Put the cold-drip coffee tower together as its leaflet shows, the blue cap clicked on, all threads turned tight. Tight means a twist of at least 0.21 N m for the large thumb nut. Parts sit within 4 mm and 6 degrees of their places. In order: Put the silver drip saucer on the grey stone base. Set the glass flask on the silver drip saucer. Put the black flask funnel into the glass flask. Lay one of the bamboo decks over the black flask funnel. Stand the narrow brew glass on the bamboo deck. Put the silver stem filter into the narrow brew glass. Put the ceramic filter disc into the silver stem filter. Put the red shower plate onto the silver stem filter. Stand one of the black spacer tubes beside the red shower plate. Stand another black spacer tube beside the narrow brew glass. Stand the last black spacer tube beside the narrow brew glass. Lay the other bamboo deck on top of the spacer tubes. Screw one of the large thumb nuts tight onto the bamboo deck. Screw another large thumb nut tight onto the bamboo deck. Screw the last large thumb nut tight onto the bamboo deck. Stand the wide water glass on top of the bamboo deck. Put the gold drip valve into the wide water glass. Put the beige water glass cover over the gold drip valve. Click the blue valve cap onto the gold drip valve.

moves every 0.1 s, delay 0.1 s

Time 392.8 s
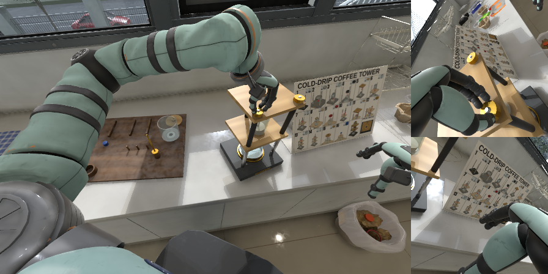C550 R589585288500600500539500592081t513490603i518589604m503590605e633546214 L536571327501600501414502450015t512474603i520447605m505446603e444544331 E522545

Li499504499
L499511500499501501500t501494499i500504499m500501501
L499512500499506501500t502493499i500505499
L499512500499510501500t502492499m500502501
L499513500499512500500t501491498i499505499
L499514499499513500500t501490497i499506498m500503500
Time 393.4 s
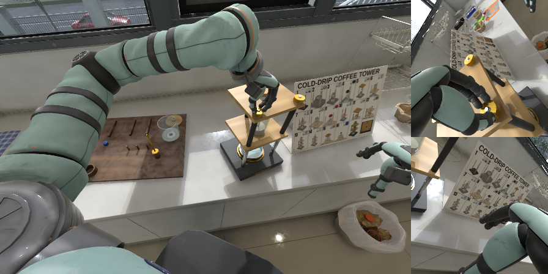C550 R589585288500600500539500592081t513490603i518589604m503590605e634546214 L536571328501600501410501457014t513473604i520447605m505447603e444546331 E522545

L499514499499514501500t500489497
L499514499499513501500t500489497i499507498m500503500
L499514499499508501500t499488496
Li499508498
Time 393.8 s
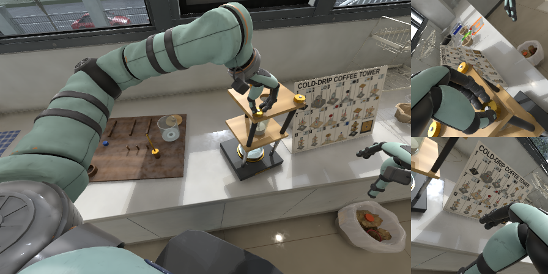C550 R589585288500600500539500592081t513490603i518589604m503590605e634546214 L536571328502600500403502474012t516472603i520447605m505448603e443549331 E522545

hold
hold
L500514499499507501500t498489497
L499514499499513501500
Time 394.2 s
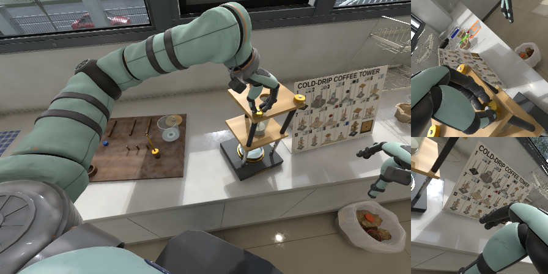C550 R589585288500600500539500592081t513490603i518589604m503590605e634546214 L536571328502600500403502478012t516472603i519447605m505449603e443549331 E522545

L499514499500514501500i500507498
L500514498500513501500t497490497
L500514498500509501500t496491498i500507499m500499501
L499514499t496492498i500506499
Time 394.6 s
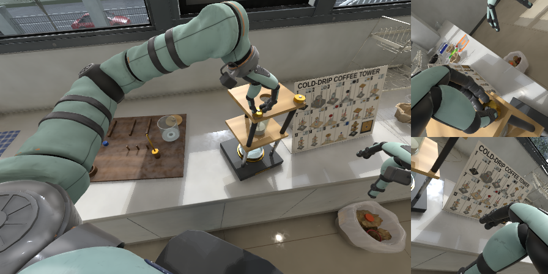C550 R589585288500600500539500592081t513490603i518589604m503590605e634546214 L536571327502600500400502496011t518472603i519447605m505451603e443552331 E522545

Lt496493498
Lt496494498i500505499m500498500
L499514499500502502500t496496499i501504500m501497501
L499514499500507502500
L499514499500512502500t496493498i501505499m500499500
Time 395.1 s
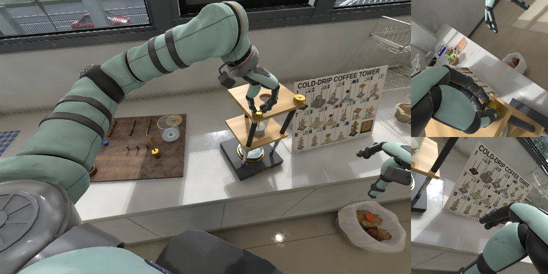C550 R589585288500600500539500592081t513490603i518589604m503590605e634546214 L536571327502600500400502497012t518473603i519447605m505450603e443552331 E522545

L499514499500515502500t496491498i500505499
L498514499500514501500t495492498
L498514500500509501500t495490497i500506499m500501500
Lt495489497
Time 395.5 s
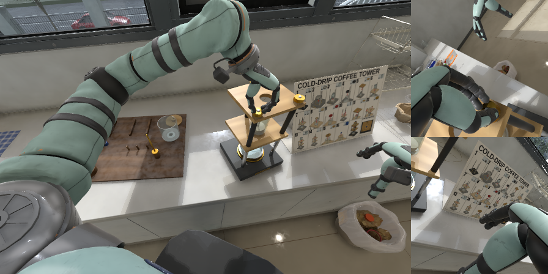C550 R589585288500600500539500592081t513490603i518589604m503590605e633546214 L536571327502600500401502516012t519472603i519448605m505449603e445554331 E522545

hold
hold
L499511501t495491497
L499508501t495492498i500505499m500499501
L499505501t495493498
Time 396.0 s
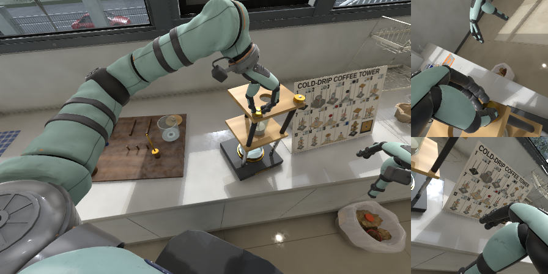C550 R589585288500600500539500592081t513490603i518589604m503590605e634546214 L536571327501600499402502518011t519472603i519448605m505450603e445554332 E522545

L499501500t495494499m500498501
L499498500t494496499i500503500
L498495500t494497499m500497501
L498494500t495499500i500501500m500497501
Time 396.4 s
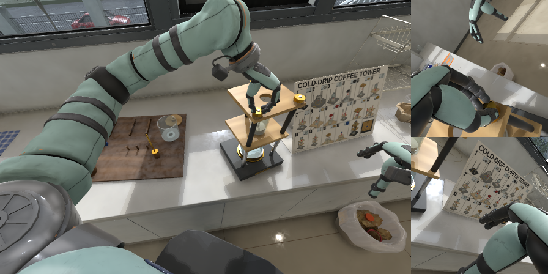C551 R589585287500600500539500592081t513490603i518589604m503590605e633545213 L535570327501600499402501518012t519472604i519448605m505449604e445553331 E522545

L499494499t497504501i501498500
hold
L499498499
hold
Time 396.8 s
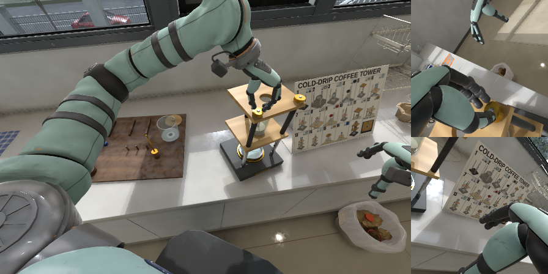C551 R588585287500600500539500592081t513490603i518589604m503590605e633545213 L535568327500600500402501519014t513473604i520448605m505446605e445552330 E522545

hold
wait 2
Lt500502501i500496501m500500501
Lt500515502i501482501m501490502
Lt497535498i500464496m500471499
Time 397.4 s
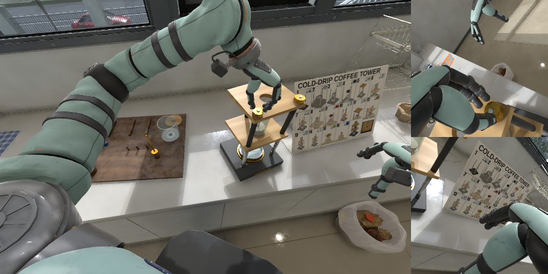C551 R588585287500600500539500592081t513490603i518589604m503590605e633545213 L535568327500600500402501519018t513476605i520445606m505446605e445552331 E522545

Lt499546490i499452487m499454491
Lt500543483i497464486m498458487
Lt499527485i497478488m498469486
Lt501512491i498490493m499485491
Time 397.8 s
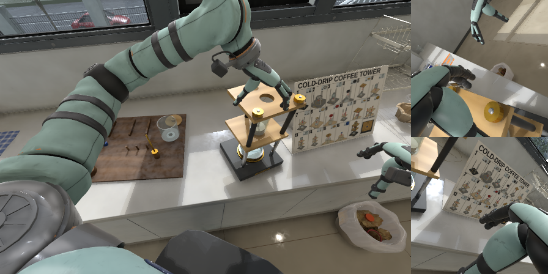C551 R588585287500600500539500592081t513490603i518589604m503590605e633545213 L535568327500600500402501519081t512524596i519397595m504400597e445552331 E522545

Lt501504495
Li500497498
L497496499500499500500t501496504i500506505m500506505
L494492499500497500500t500490508i500512509m500512509
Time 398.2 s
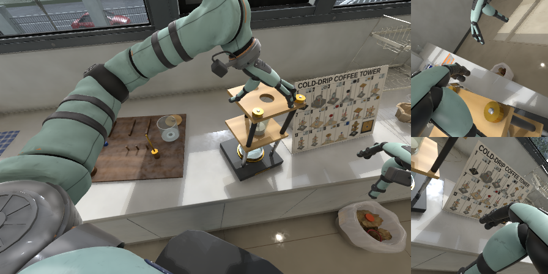C551 R588585287500600500539500592081t513490603i518589604m503590605e633545213 L535568327500600500402500518081t513531589i518390590m504390591e445552331 E522545

L486491500500494500500t500489509i500513509m500512509
L474496501500490500500t500491506i500506504m500505504
L464501503500486500500i500504502m500504502
L458503505500484500500t500500501m500501501e458500489
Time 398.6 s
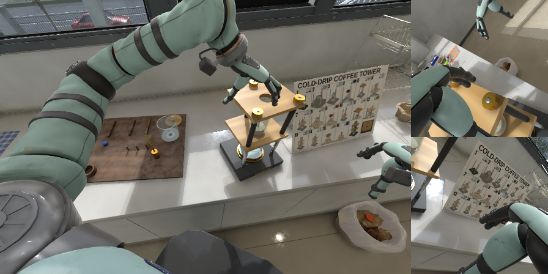C551 R588585287499600500539500592081t513490603i518589604m503590605e633545213 L527566327501600500400501506081t513520598i518402599m504401600e438549330 E522545

L457506507499483500500t500498500i500509504m500506502e458501486
L458509509499483501500t500503498i500500501m500501501e457499483
L460512512500482501500t500498500i500498499e460498481
L462513514500482501500t500490504i500503501m500503501e464499480
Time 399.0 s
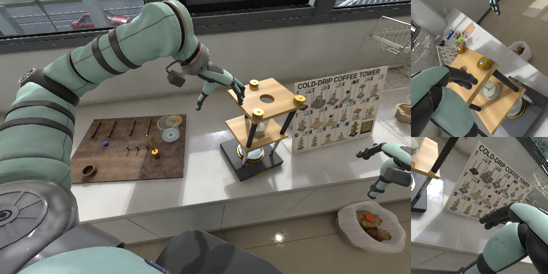C551 R589586287500600500539500592081t513490603i518589604m503590605e634546213 L509570332501600500402501480081t513519598i518406601m504404602e419550324 E522545

L463516516499483500500t500500501i500499500m500499500
L464520518500483500500t500498501i500503501m500501500
L465523520500482501500t500504498i500497498m500498499
L466526522500482501500i500498499
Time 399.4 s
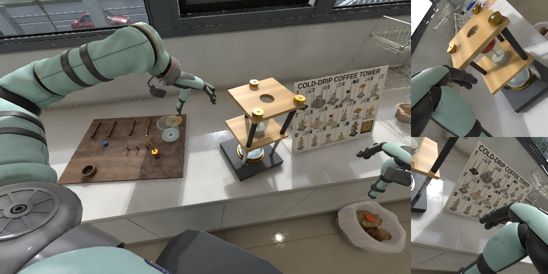C551 R589585287500600500539500592081t513490603i518589604m503590605e633545213 L493579340501600500411501454081t513516600i518407602m504405602e402549314 E522545

L468529523500483501500t500502499
L470531525500483501500
L471531526500484500500
L472532526501484500500
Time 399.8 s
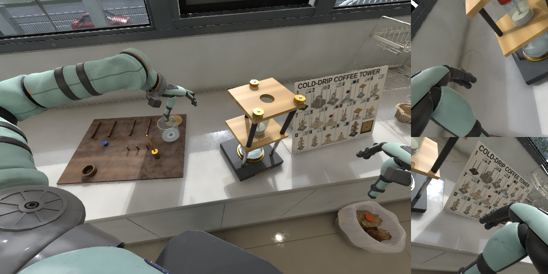C551 R589585287500600500539500592081t513490603i518589604m503590605e634546213 L479592351501600499426500432081t513517599i518404600m504403601e394550307 E522545

L472532526501483501500
L471532526500483501500
L472531525500484500500
L474529523501485500500
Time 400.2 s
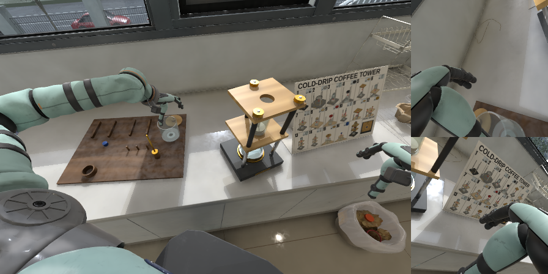C551 R589585287500600500539500592081t513490603i518589604m503590605e634546213 L466607364501600499446499416081t513518599i518404600m504403601e392554304 E522545

L479524519501487501500
L486516513501491501500
L492509507501495500500
hold
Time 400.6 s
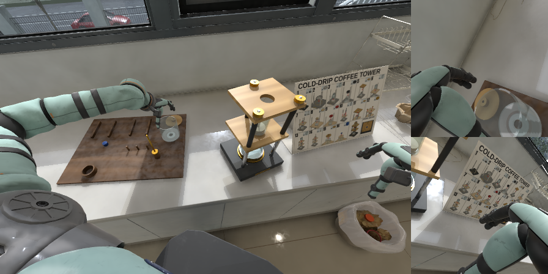C551 R589585287500600500539500592081t513490603i518589604m503590605e634545213 L458617371501600499460500408081t513518599i518404600m504403601e392559304 E522545

hold
hold
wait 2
L501498500
hold
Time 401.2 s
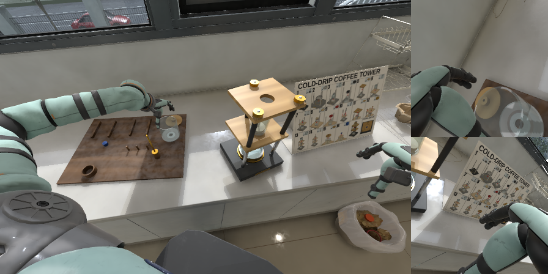C551 R589585287500600500539500592081t513490603i518589604m503590605e634546213 L458617372501600500461500408081t513518599i518404600m504403601e392560304 E522545

L501498499
hold
hold
L499504499500499501500
L499510500
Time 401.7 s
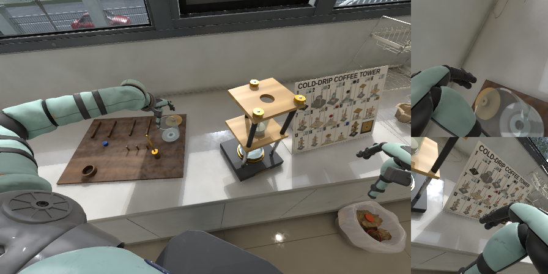C551 R589585287500600500539500592081t513490603i518589604m503590605e634546213 L458617372501600500461500408081t513518599i518404600m504403601e392560304 E522545

L499514500
L499515500
L499514499
L500511499
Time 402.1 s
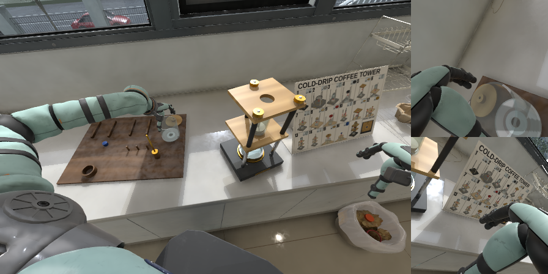C551 R589585287500600500539500592081t513490603i518589604m503590605e634546213 L458623372500600500462500408081t513518599i518404600m504403601e393563304 E522545

L500509499
L500507499
L500503499
L500500499
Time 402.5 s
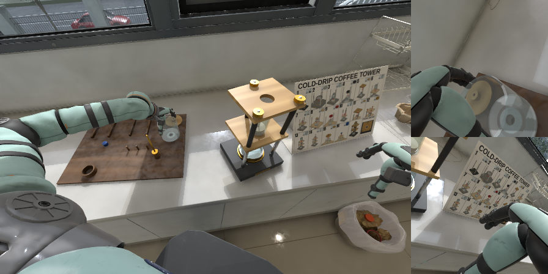C551 R589585287500600500539500592081t513490603i518589604m503590605e634545213 L458628372500600500462500408081t513518599i518404600m504403601e394566304 E522545

hold
hold
Lt500497501i500504502m500502501
Lt500495503i500506504m500504503
Lm500504503
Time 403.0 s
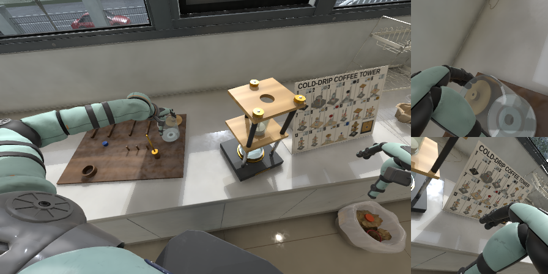C551 R589585287500600500539500592081t513490603i518589604m503590605e634546213 L458629372500600500462500408081t513516600i518405601m504404602e394567304 E522545

Li500506503m500504503
Lt500500499i500501501m500505502
Lm500506501
Lm500506501
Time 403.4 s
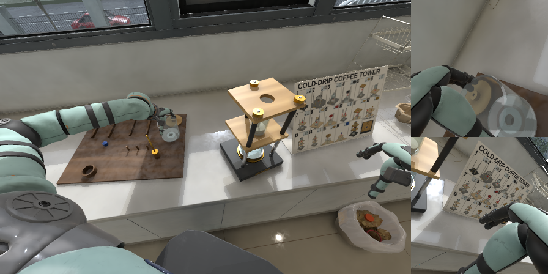C551 R589585287500600500539500592081t513490603i518589604m503590605e633546213 L458629373500600500462500408081t513515601i518407603m504410605e394567304 E522545

Lt500501500m500505500
Lt500502500m500505500
Lm500505500
Lm500505500
Lt500491503i500507503m500502501
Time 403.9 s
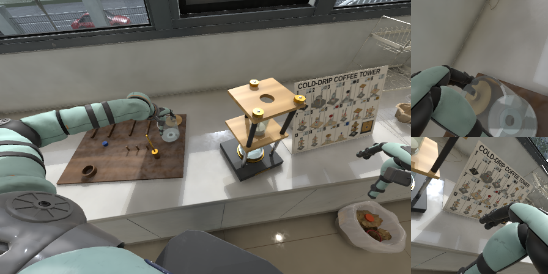C551 R589585287500600500539500592081t513490603i518589604m503590605e633546213 L458629373500600500462500408081t513517600i518408603m504416605e394567304 E522545

Lt500478505i499516504m500506500
Lt500466504i499524505m500511500
Lt500466503i499525505m500514500
Lm500516499
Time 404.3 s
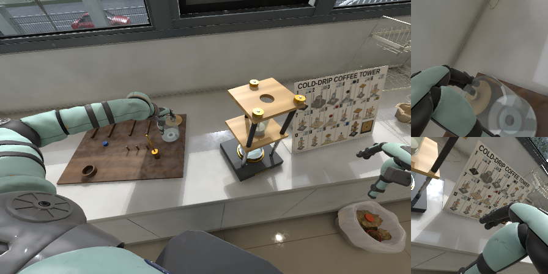C551 R589585287500600500539500592081t513490603i518589604m503590605e633546213 L458628373500600500462500408081t513509603i518412604m503416605e394567305 E522545

Lt500471502i499526504
Li499525505
L499500499500501500500
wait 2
L500492500500499500500t498470502
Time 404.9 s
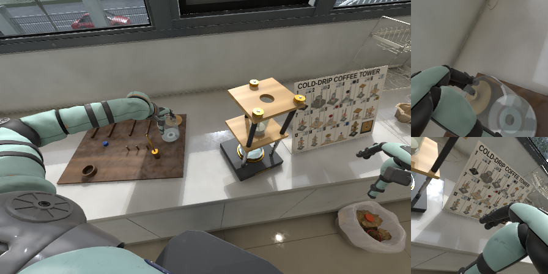C550 R589585287500600500539500592081t513490603i518589604m503590605e633546213 L458628373500600499461499408081t514510603i518409604m503416605e394566305 E522545

L500484500
L501477499
L504471498
L513466495
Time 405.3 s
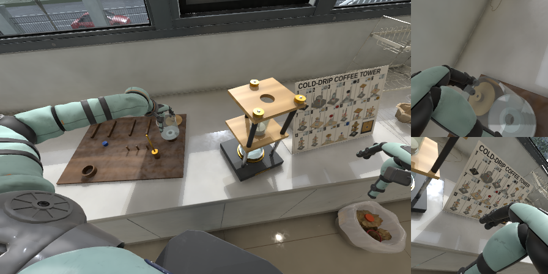C551 R589585287500600500539500592081t513490603i518589604m503590605e634545213 L458623372500600499462499407081t513510603i518410604m503416605e393563304 E522545

L522463492
L527460491
L530457491
L530456491t498470502i498526505m502516500
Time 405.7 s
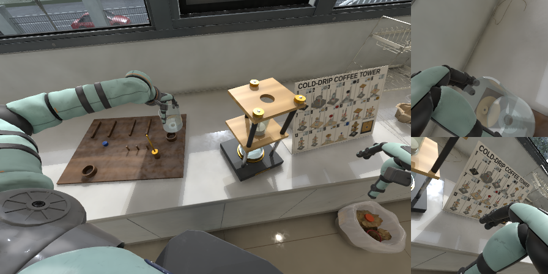C551 R589585287500600500539500592081t513490603i518589604m503590605e634545213 L466608370500600499462499407081t513510603i519410604m503416605e395558307 E522545

L530455491
L530456490
L530456490
L530456491
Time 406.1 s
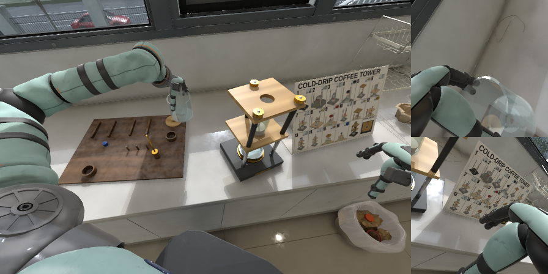C551 R589585287500600500539500592081t513490603i518589604m503590605e633545213 L480589366500600499462499407081t512510603i518411604m504416606e403553314 E522545

L530456491
L530456490
L529456490
L530458490
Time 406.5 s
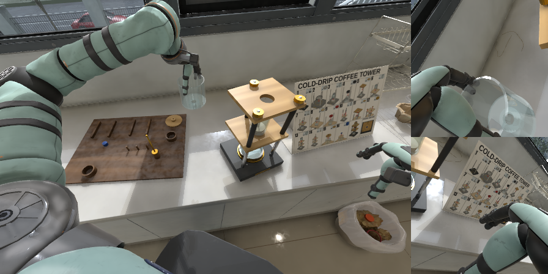C551 R589585287500600500539500592081t513490603i518589604m503590605e633545213 L493570362500600499462499407081t512510603i518411604m504416606e414546321 E522545

L532459490t500471502i498525504
L536463489
L539468487
L543475486
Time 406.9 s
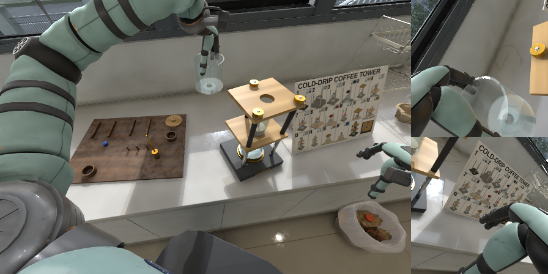C551 R589585287500600500539500592081t513490603i518589604m503590605e633545213 L508553358500600499462499407081t512510603i518412604m504416606e429535326 E522545

L546482486501501499500
L547490485e546494502
L547498485
L545505486
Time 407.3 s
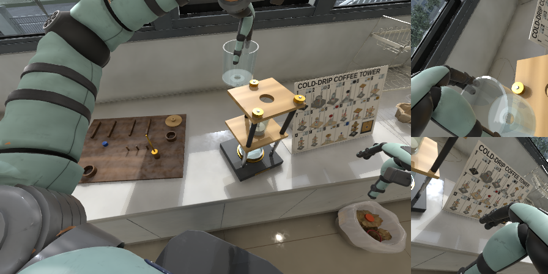C551 R589585287500600500539500592081t513490603i518589604m503590605e633545213 L528546351500600499461499408081t512510603i518412605m504416606e449528328 E522545

L540509487
L529509490
L517506493t501472502m500518499
L506503497
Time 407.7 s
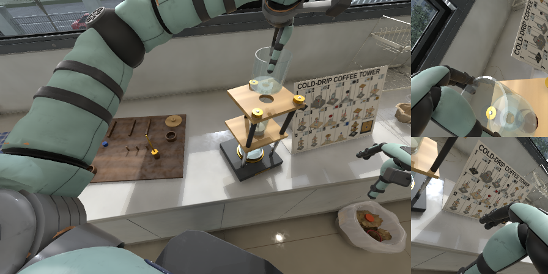C551 R588586287500600500539500592081t513490603i518589604m503590605e633546213 L545549346500600500462499408081t512510603i518412605m504416606e464528326 E522545

L500500499
hold
hold
hold
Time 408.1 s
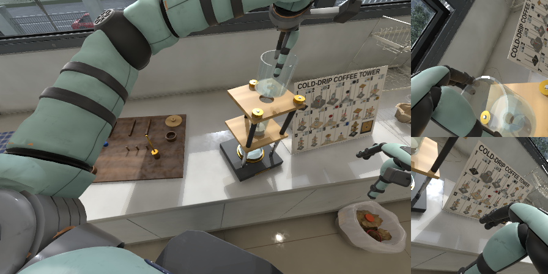C551 R588586287500600500539500592081t513490603i518589604m503590605e633546213 L548551345500600500461500408081t513510603i518412605m503416606e466529326 E522545

hold
L497498499
L496498499t499473502
hold
hold
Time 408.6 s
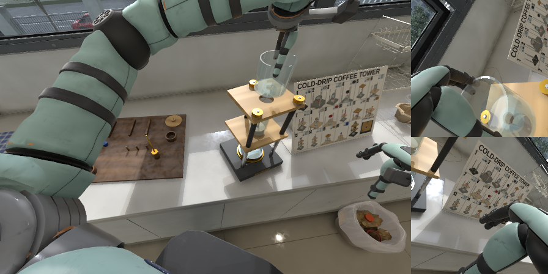C551 R589586287500600500539500592081t513490603i518589604m503590605e633546213 L547551345500600500461500408081t513510603i518412605m503416606e466529326 E522545

hold
L499497497498500501500
L499496495497500503500
L499496496498500502500
Lt498473502
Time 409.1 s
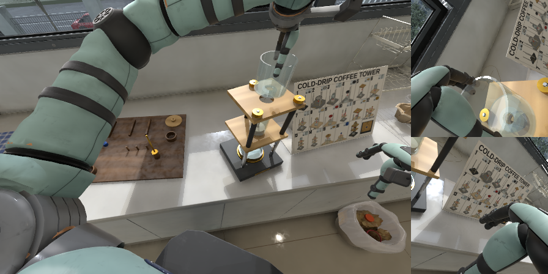C551 R589586287500600500539500592081t513490603i518589604m503590605e633546213 L547551344498600497461497408081t513510603i518412605m503416606e467528325 E522545

hold
hold
hold
L498502500
L498506500
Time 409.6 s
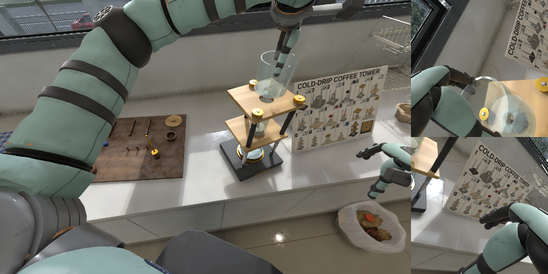C551 R589586287500600500539500592081t513490603i518589604m503590605e633546213 L547550344498600497461496408081t513510603i518412605m503416606e467528325 E522545

L498506499
L498504499t497474502m502518500
L498504499
L498504499
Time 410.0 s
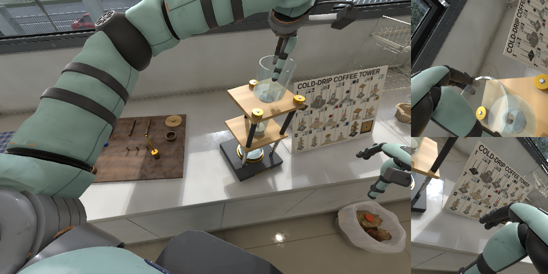C551 R589586287500600500539500592081t513490603i518589604m503590605e633546213 L547554344498600497461496408081t513510603i518412605m503416606e466529326 E522545

L498504499
L499505499
L499505500
L498505500
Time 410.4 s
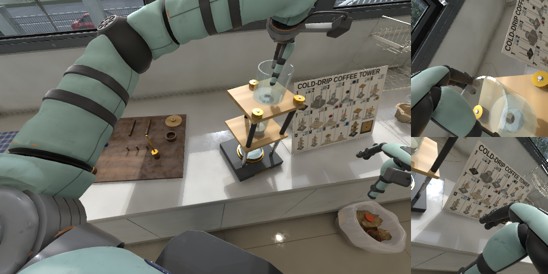C551 R589586287500600500539500592081t513490603i518589604m503590605e633546213 L547557344498600497461496408081t511510603i518412605m504416606e466531327 E522545

L498502499t500475502i498524504
hold
hold
L499499499t500488502i499513503m500510500
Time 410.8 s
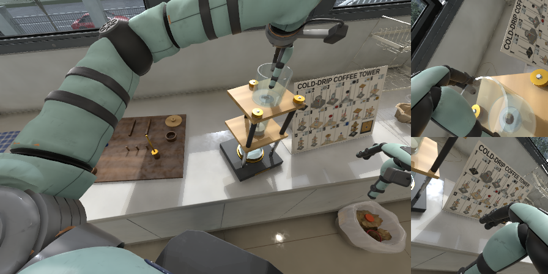C551 R589586287500600500539500592081t513490603i518589604m503590605e633546213 L547558345498600497461496408081t511510603i518411604m504416606e466532327 E522545

Lt499500500i500501500m500501500
L498499499t500501500i500500501m500499500
Lt500501500i500499500m500499500
Lt500501500m500498500
Lt500501500i499500500m500497500
Lt501504498i499495497m500493497
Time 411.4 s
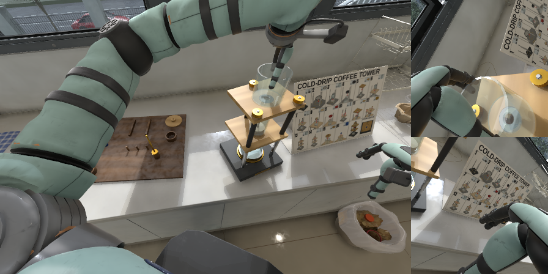C551 R589586287500600500539500592081t513490603i518589604m503590605e633546213 L547558345498600497461496408081t511515602i519408603m504413606e466532327 E522545

Lt501503498
Li499496497m500496498
Lt502498499i500497496
Lt501497500i500497496
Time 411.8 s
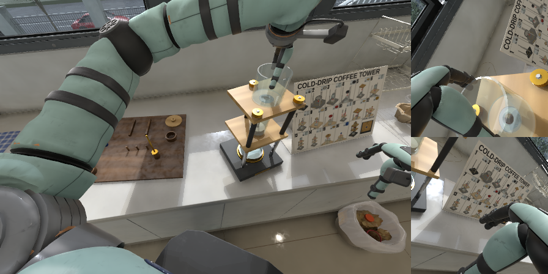C551 R589586287500600500539500592081t513490603i518589604m503590605e633546213 L547558345498600497461496408081t512519599i518405602m504407603e466532327 E522545

Li500501499
Lt500499501i500502502
Li500503503
hold
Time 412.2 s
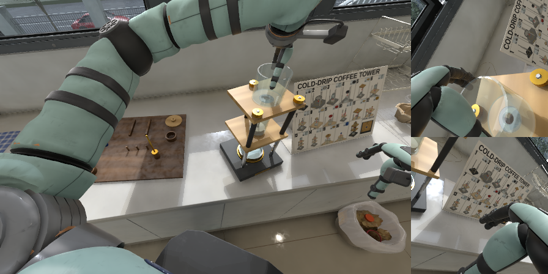C551 R589586287500600500539500592081t513490603i518589604m503590605e633546213 L547559345498600497461496408081t513516600i518405601m504406604e466532327 E522545

hold
hold
hold
L499490499
L498481499500499500500
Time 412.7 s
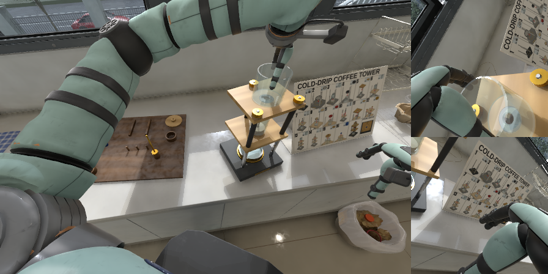C551 R589586287500600500539500592081t513490603i518589604m503590605e633546213 L547558345498600497461496408081t513515601i518407602m504406604e466532327 E522545

L498480499
L498483499e504496498
L499489500
hold
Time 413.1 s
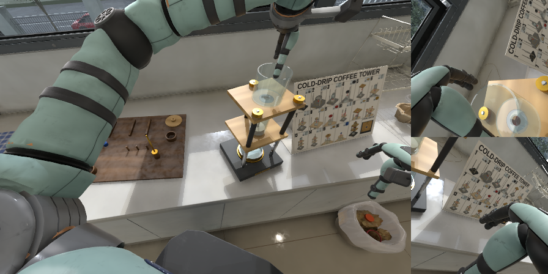C551 R589586287500600500539500592081t513490603i518589604m503590605e633545213 L547551345498600497462496407081t513515601i518407602m504406604e467528326 E522545

hold
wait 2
Li499501500m499506500
Lt500498501i498502501m499529497
Lt499497501i496503501m500548481
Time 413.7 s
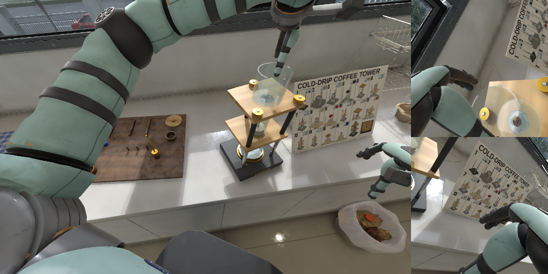C551 R589585287500600500539500592081t513490603i518589604m503590605e633545213 L547550345498600497462496407081t513515601i517407602m503410604e467528326 E522545

Lt500496502i496503502m502546466
Lm502529464
Lt500498501
hold
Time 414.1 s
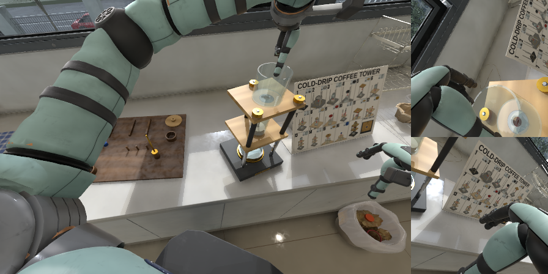C551 R589585287500600500539500592081t513490603i518589604m503590605e633545213 L547550345498600497462496407063t513511603i513411604m505461569e467528325 E522545

Lm500501496
L497497499t500497501i500503501
L492492499t500492501i500508499
L485489499501501500500t500489498i500512493
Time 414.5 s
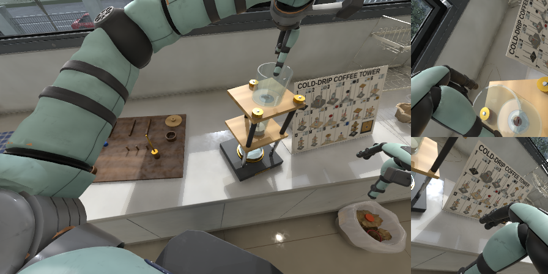C551 R588585287500600500539500592081t513490603i518589604m503590605e633545213 L547550345498600497462496408059t513510604i513414605m505463563e467528325 E522545

L471494498501503499500t500489493i500512489
L457502499501506499500t500488487i500510487
L450509499501507500500t500490488i500510492
L448514499501508500500t500488492i501510496
